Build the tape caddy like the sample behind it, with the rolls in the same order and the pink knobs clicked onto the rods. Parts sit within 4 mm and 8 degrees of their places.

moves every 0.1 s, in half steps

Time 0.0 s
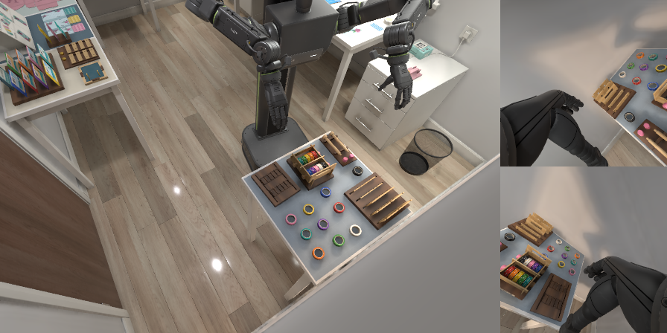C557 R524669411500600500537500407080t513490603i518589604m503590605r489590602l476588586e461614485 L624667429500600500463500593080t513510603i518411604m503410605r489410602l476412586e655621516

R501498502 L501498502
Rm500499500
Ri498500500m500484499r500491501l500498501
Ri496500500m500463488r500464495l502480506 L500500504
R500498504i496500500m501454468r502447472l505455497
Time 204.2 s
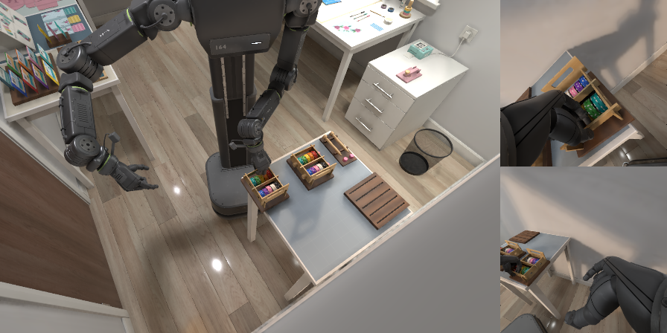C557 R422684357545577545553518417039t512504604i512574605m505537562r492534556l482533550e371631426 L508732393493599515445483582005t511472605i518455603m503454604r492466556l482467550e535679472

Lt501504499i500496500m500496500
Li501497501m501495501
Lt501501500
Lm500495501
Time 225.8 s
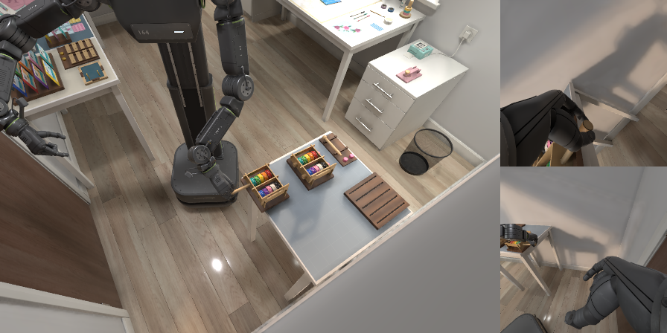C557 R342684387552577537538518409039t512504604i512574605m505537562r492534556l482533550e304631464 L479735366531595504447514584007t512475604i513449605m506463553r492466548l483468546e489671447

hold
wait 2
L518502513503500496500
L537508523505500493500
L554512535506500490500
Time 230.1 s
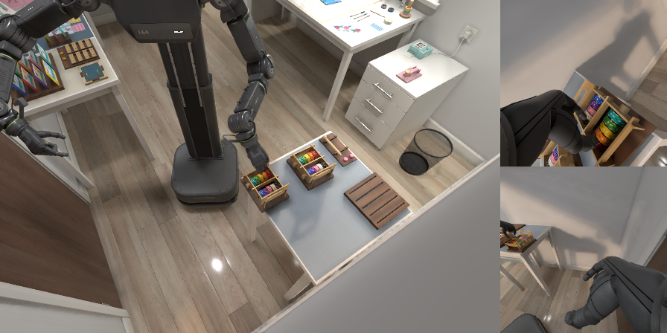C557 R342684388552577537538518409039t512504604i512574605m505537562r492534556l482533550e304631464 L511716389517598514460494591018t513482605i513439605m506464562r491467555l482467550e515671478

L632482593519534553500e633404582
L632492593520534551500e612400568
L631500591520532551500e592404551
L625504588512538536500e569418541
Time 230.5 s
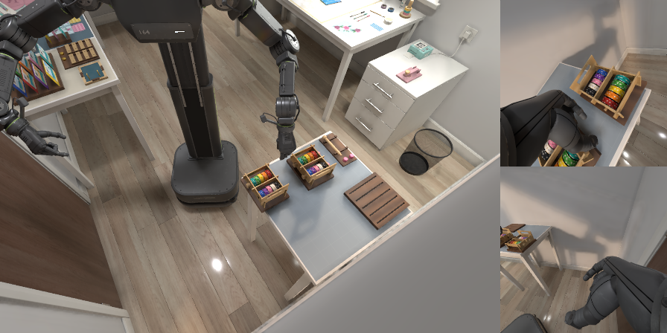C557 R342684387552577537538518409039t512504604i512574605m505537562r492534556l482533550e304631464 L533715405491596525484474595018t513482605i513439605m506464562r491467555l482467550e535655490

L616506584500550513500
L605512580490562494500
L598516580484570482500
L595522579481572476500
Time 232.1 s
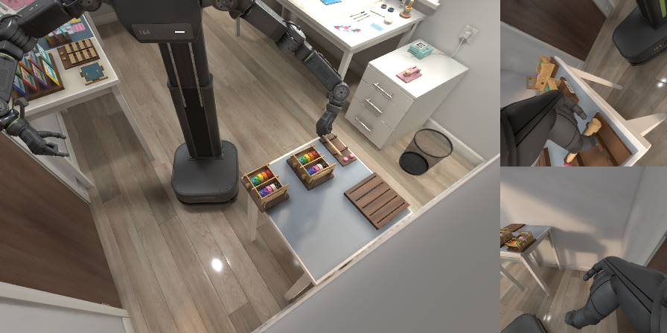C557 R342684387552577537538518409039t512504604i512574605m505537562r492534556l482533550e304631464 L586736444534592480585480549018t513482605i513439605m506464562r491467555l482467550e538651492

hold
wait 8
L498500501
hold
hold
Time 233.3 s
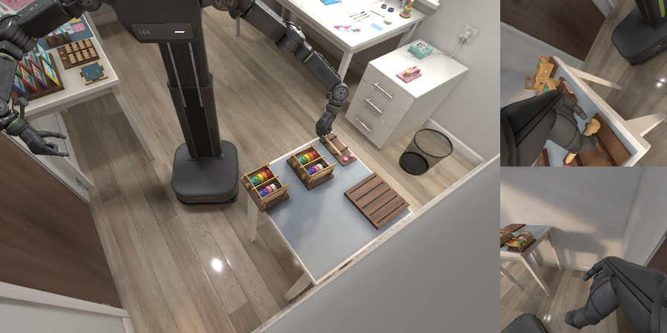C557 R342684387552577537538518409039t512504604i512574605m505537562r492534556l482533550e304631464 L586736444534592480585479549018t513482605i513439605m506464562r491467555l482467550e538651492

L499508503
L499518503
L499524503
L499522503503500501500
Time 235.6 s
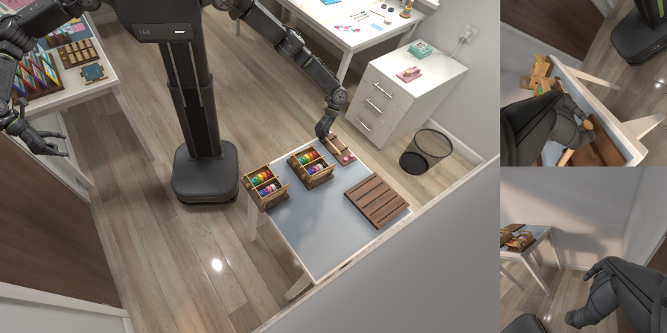C557 R342684387552577537538518409039t512504604i512574605m505537562r492534556l482533550e304631464 L586740444534592481585479549005t513474604i513448605m506463557r492467551l482467546e537653487

hold
Lm500500498r500499498l500499498
hold
Lm500500498l501501501
Lr500500499
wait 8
L501480502
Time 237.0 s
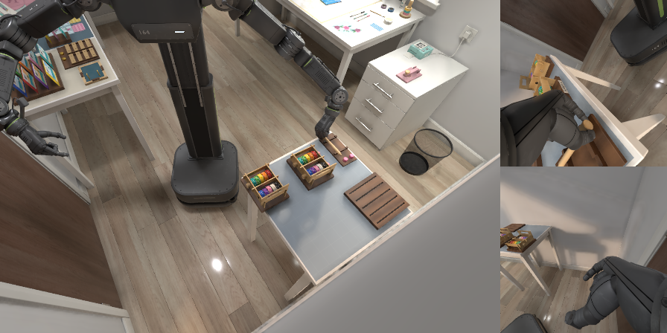C557 R342684387552577537538518409039t512504604i512574605m505537562r492534556l482533550e304631464 L586740444534592481585479549005t513474604i513448605m506464554r492466548l482468545e537653487

L498458501499498498500
L487428489497492499500
L469408476495484503500
L444400453492472506500
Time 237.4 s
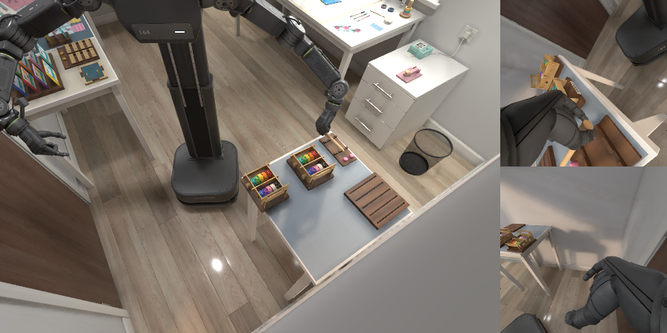C557 R342684388552577537538518409039t512504604i512574605m505537562r492534556l482533550e304631464 L584729442535592482582480554005t513474604i513448605m506464554r492466548l482468545e538649499

L422404433490460507500
L406414416489454508500e499466559
L397426407487450509500
L393436403487450509500
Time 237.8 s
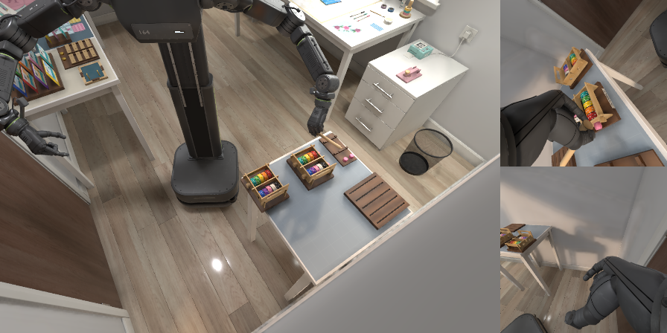C557 R342684388552577537538518409039t512504604i512574605m505537562r492534556l482533550e304631464 L568715428536592487565485574005t513474604i513448605m506464554r492466548l482468545e539643510

L390446402487450509500e493510499
L386454399487452509500e476542483
L387458397487452509500e456576467
L387464397486450507500e436598450
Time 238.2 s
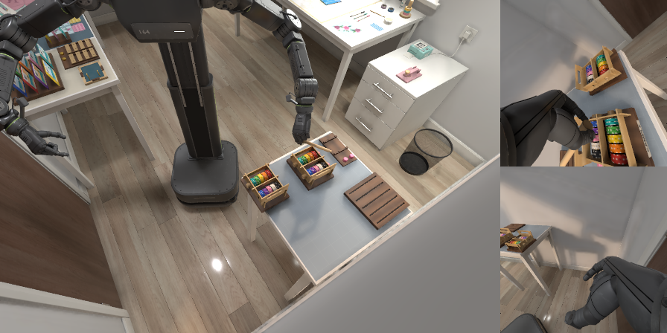C557 R342684388551577537538518409039t512504604i512574605m505537562r492534556l482533550e304631464 L549707411534593491543493590005t513474604i513448605m506464554r492466548l482468545e536648508

L389468396486450507500e420608434
L389474396486450507500e404608417
L389480396489450508500
L387486397489450508500
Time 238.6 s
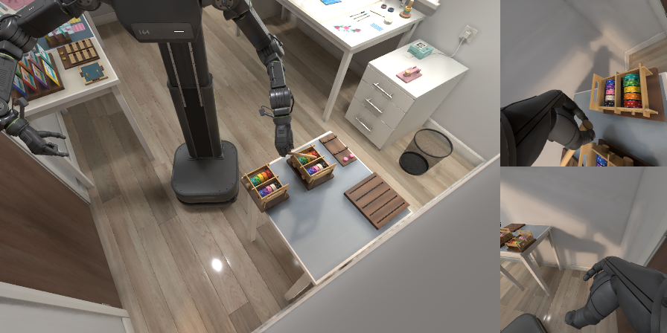C557 R342684387551577537538518409039t512504604i512574605m505537562r492534556l482533550e304631464 L530704394532594495514501599005t513474604i513448605m506464554r492466548l482468545e521666495

L386490395488452506500
L387496397488452506500
L385502398488452506500e382536386
L385512398489454506500e416514388
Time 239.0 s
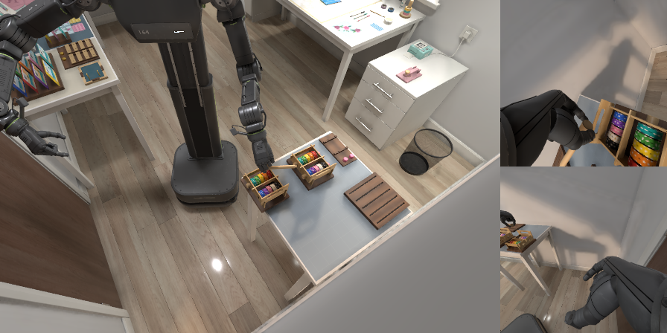C557 R342684387552577537538518409039t512504604i512574605m505537562r492534556l482533550e304631464 L511704376529596498485507599005t513474604i513448605m506464554r492466548l482468545e500677476

L388520398489454506500e445494387
L393532400489454506500e439486388
L398546404488454506500e417478392
L404566412489458506500
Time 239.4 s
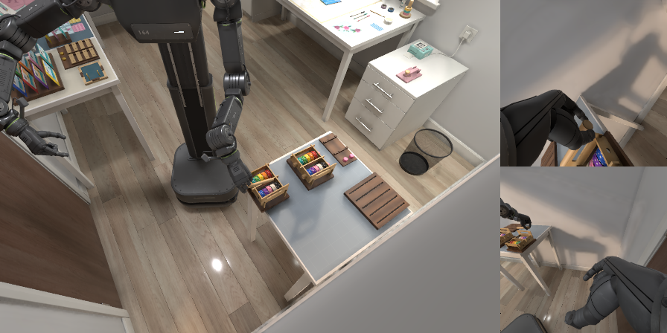C557 R342684387552577537538518409039t512504604i512574605m505537562r492534556l482533550e304631464 L492710359527596500459511591005t513474604i513448605m506464554r492466548l482468545e488675457

L410584423489464506500e418460400
L431598441493478504500e449458412
L455600462e474458425
L480586483e492466446
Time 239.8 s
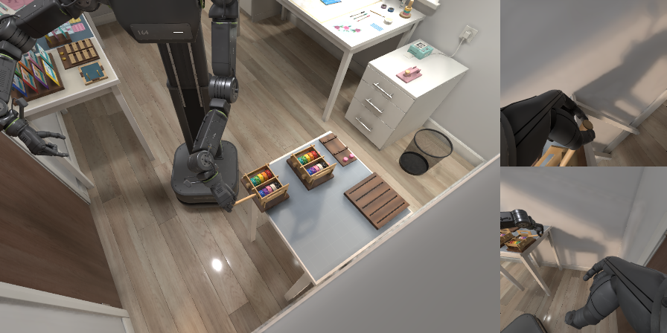C557 R342685387552577537538518409039t512504604i512574605m505537562r492534556l482533550e304631464 L480725348526597500448514584005t513474604i513448605m506464554r492466548l482468545e477669441

L496564497e497476463
L505538504e501486479
Le499494489
hold
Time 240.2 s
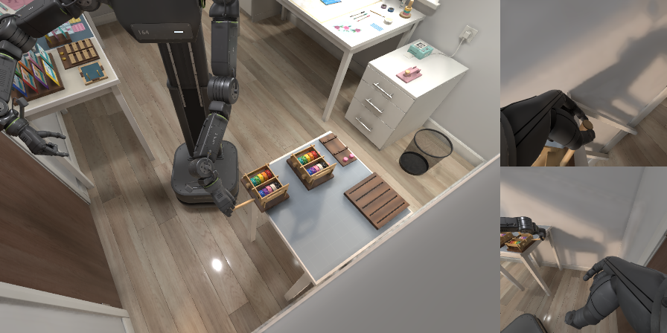C557 R342684387552577537538518409039t512504604i512574605m505537562r492534556l482533550e304631464 L480732348525597499448514584005t513474604i513448605m506464554r492466548l482468545e477666437

hold
L502500504
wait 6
L504498503
hold
hold
hold
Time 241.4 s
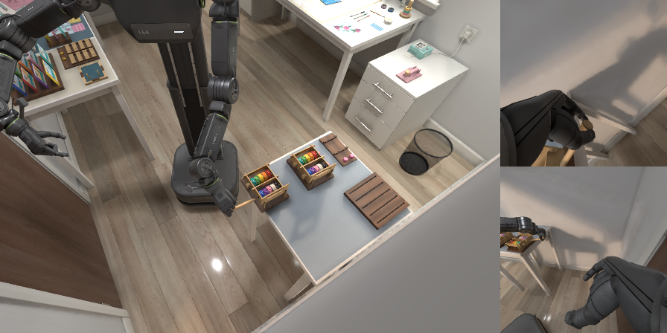C557 R342684387552577537538518409039t512504604i512574605m505537562r492534556l482533550e304631464 L480732348525597499448514584005t513474604i513448605m506464554r492466548l482468545e477666437

L514506509505500493500
L524512515509502486500
L527512517507502487500
L524506517
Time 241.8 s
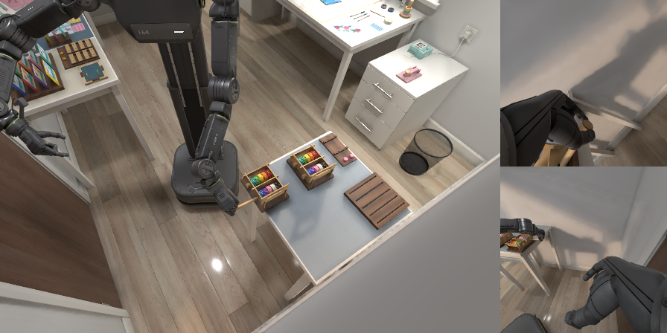C557 R342684387552577537538518409039t512504604i512574605m505537562r492534556l482533550e304631464 L484734350530595503449514585005t513474604i513448605m506464554r492466548l482468545e477665437

L524504515503500496500
L522502516501500497500
L515502512
hold
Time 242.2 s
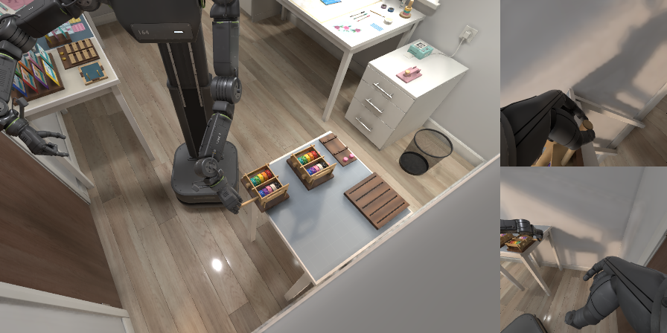C557 R342684387552577537538518409039t512504604i512574605m505537562r492534556l482533550e304631464 L487734352532595503449514585005t513474604i513448605m506464554r492466548l482468545e479667439

hold
hold
L503498501
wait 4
L518504513503500496500
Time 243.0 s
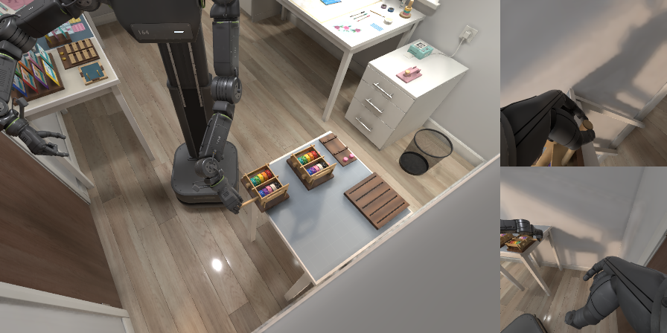C557 R342684387552577537538518409039t512504604i512574605m505537562r492534556l482533550e304631464 L487734352532595503449514585005t513474604i513448605m506464554r492466548l482468545e479667439

L537508523505500493500
L554512535506500490500
L562512540506500490500
L567508542506500490500
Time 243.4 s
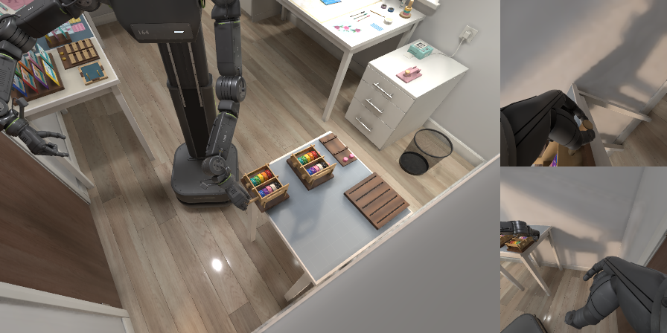C557 R342684387552577537538518409039t512504604i512574605m505537562r492534556l482533550e304631464 L496736357537593507450514586005t513474604i513448605m506464554r492466548l482468545e483669443

L564506541505500493500
L554502535
L542500528501500497500
L532500522
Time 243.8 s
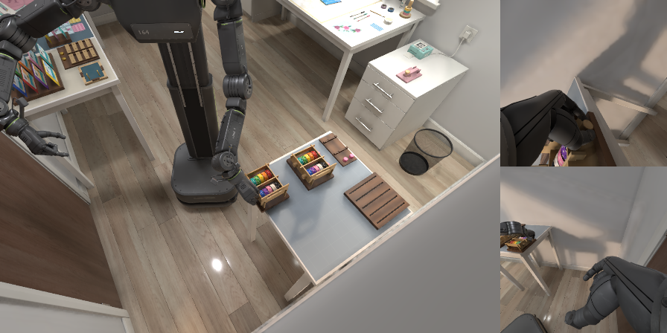C557 R342684387552577537538518409039t512504604i512574605m505537562r492534556l482533550e304631464 L504737363540591508451514586005t513474604i513448605m506464554r492466548l482468545e489672448

L526500516
L516500510
hold
hold
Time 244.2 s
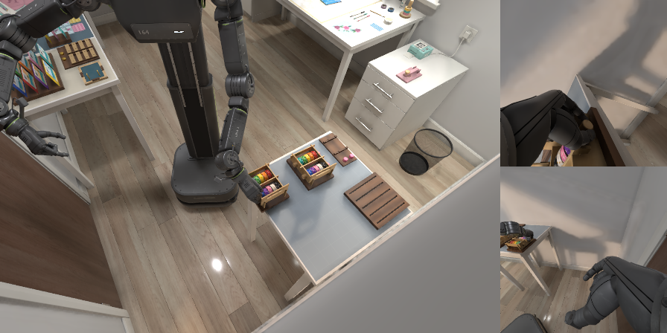C557 R342684387552577537538518409039t512504604i512574605m505537562r492534556l482533550e304631464 L507737364540591508451514586005t513474604i513448605m506464554r492466548l482468545e491672451

hold
hold
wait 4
Lt501492498i501509498
Lt499500500i500501500
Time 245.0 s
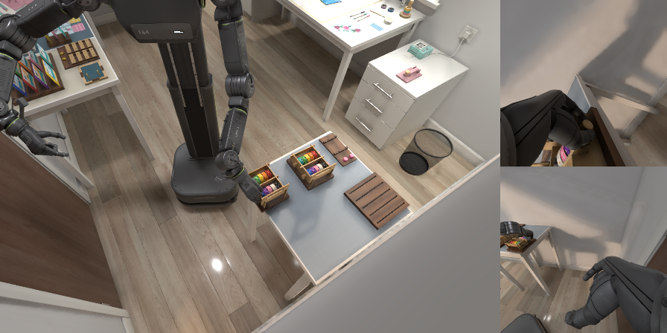C557 R342684387552577537538518409039t512504604i512574605m505537562r492534556l482533550e304631464 L507737364540591508451514586006t513474604i513447605m506464554r492466548l482468545e491672451

Lt500501500i500499500
Lt500501500i500499500
Lt500501500i500498500
Lt500502500i500498500
Lt500503500i500497500
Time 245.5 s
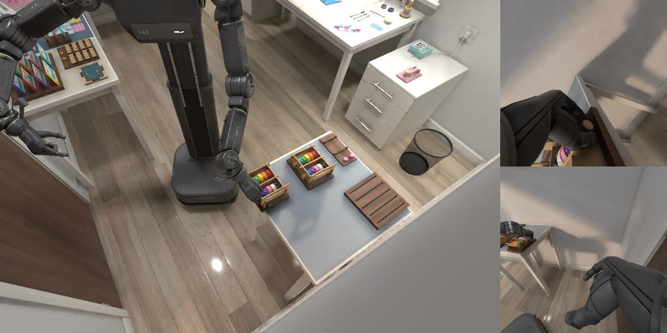C557 R342684387552577537538518409039t512504604i512574605m505537562r492534556l482533550e304631464 L507737364540591508451514586010t513477604i513444606m506464554r492466548l482468545e491672451

Lm500500501r500500501l500500501
hold
Lm500500501
Lt500501500
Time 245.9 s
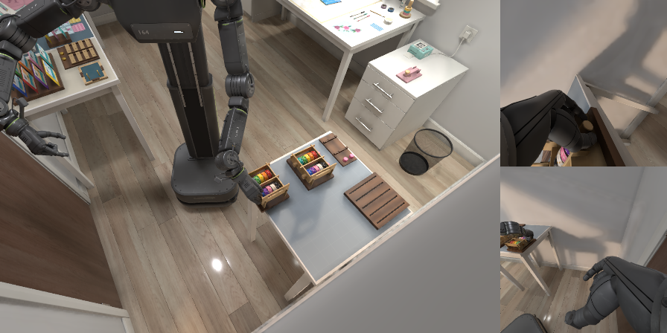C557 R342684387552577537538518409039t512504604i512574605m505537562r492534556l482533550e304631464 L507737364540591508451514586013t513479604i513442606m506464555r492466549l482468546e491672450

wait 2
Lt500501500
L498490501
L492472497t500501500
L486446494m500500501
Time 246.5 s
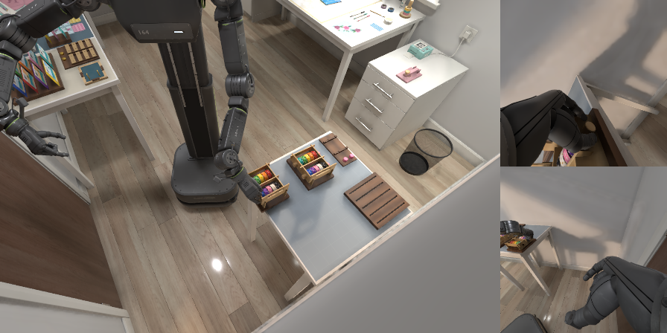C557 R342684387552577537538518409039t512504604i512574605m505537562r492534556l482533550e304631464 L506734363540591508451514586014t513479604i513442606m506464555r492466549l482468546e491672451

L482418491503502496500m500500504r500500503l500500501
L493398499506506490500t500501500i500499500m500500505e520500508
L513388516513510482500m500500505l501500501e524504519
L541406539518516475500m500500502r500500502l501500501e520512539
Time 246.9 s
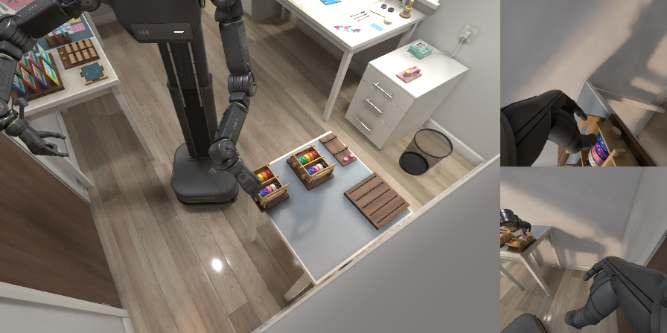C557 R342684387552577537538518409039t512504604i512574605m505537562r492534556l482533550e304631464 L505718364546588510455513588015t513480604i513441606m506464560r492466552l482468547e494673453

L572438559521518471500m499500502l500500501e509518561
L582474566521516471500r500500502l500500501e508518563
L573496557515512476500m500500502r500500502l500500501e508514554
L552506538510508484500e503508537
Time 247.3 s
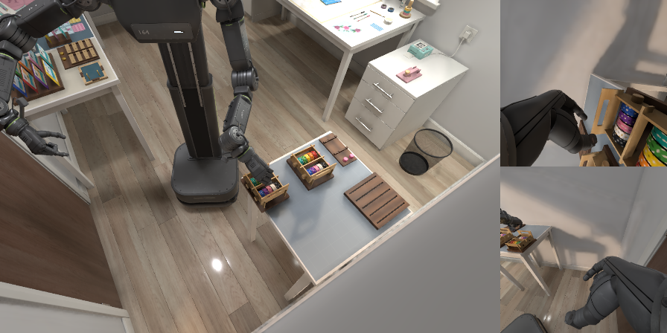C557 R342684388552577537538518409039t512504604i512574605m505537562r492534556l482533550e304631464 L518713374559579514465510593015t513480604i513441606m505464562r492466555l482468549e496676463

L529506521l500500501
hold
Ll500499501
hold
hold
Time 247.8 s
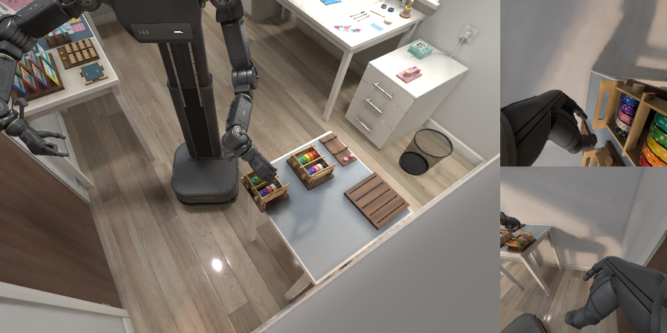C557 R342684387552577537538518409039t512504604i512574605m505537562r492534556l482533550e304631464 L520713375562577514467509594015t513480604i513441606m506464562r492466555l482467550e496676466

B502503504
B507512516
B514524533
B521535549
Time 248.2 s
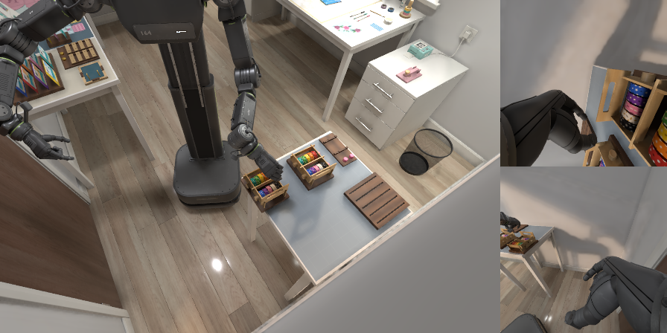C557 R351685382550577539542518411039t512504604i512574605m505537562r492534556l482533550e311631456 L529712378562577517462510592015t513480604i513441606m506464562r492466555l482467550e502676466

B526544561
B528549567
B528550567
B525546563
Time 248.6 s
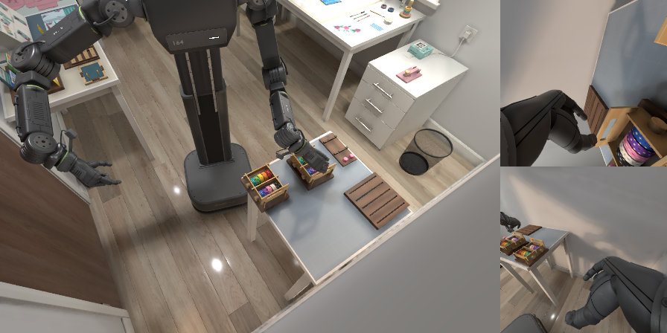C557 R397685358541577549558519421039t512504604i512574605m505537562r492534556l482533550e341631424 L573714388556578529445509583015t513480604i513441606m506464562r492466555l482467550e528676471

B522539554
B516528540
B510516523
hold
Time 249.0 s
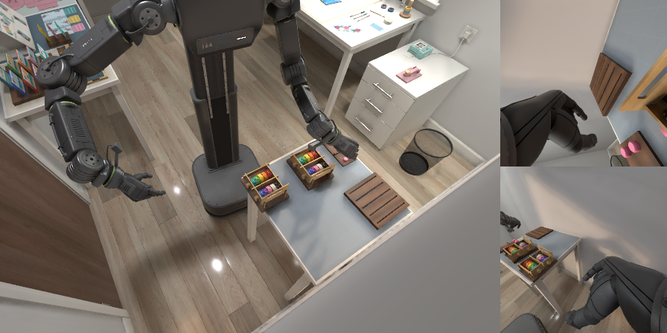C557 R428684350534577553568519429039t512504604i512574605m505537562r492534556l482533550e364631408 L599714402552578535435509576015t513480604i513441606m506464562r492466555l482467550e543676478

hold
hold
hold
hold
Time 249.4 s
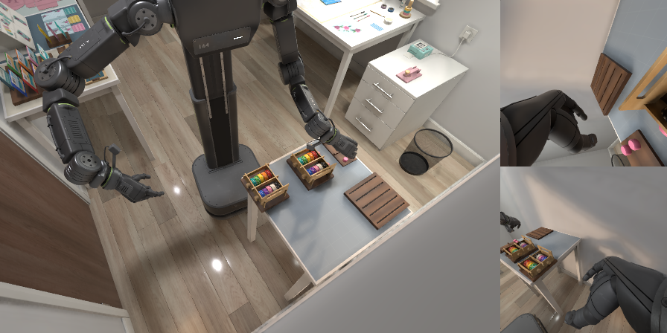C557 R426684350535577553568518429039t512504604i512574605m505537562r492534556l482533550e364631408 L597713401553577535435510576015t513480604i513441606m506464562r492466555l482467550e543676477

hold
hold
hold
hold
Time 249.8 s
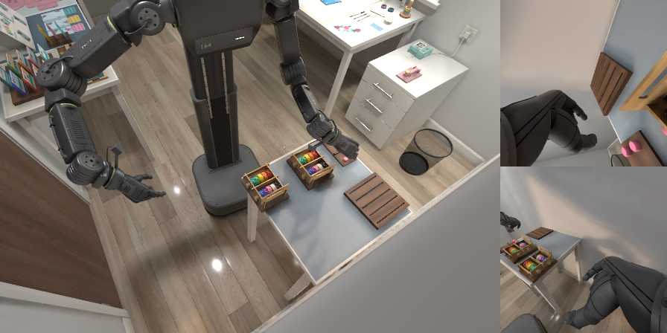C557 R427684350535577553568518429039t512504604i512574605m505537562r492534556l482533550e364631408 L598713401552577535435509576015t513480604i513441606m506464562r492466555l482467550e543676477

L499498507503512496500t500503501i500497500
L505502513507526492500
R504498503 L509514522510542485500t500502500
L511528530515554481500
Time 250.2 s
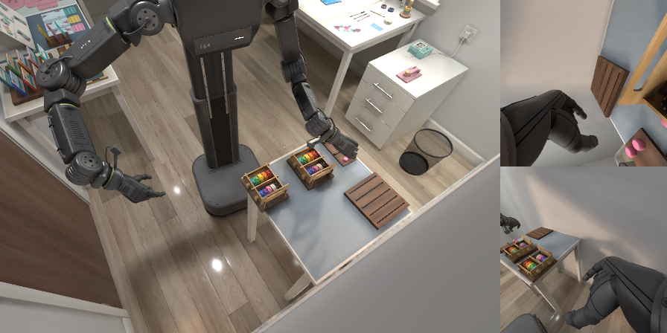C557 R427684349535577553568518429039t512504604i512574605m505537562r492534556l482533550e364631408 L598714402560574531445509583019t513483605i513438606m506464562r492466555l482467550e545676482

L511540535516562478500
L513552538517566477500
L515566542517566477500
L518576547517562480500
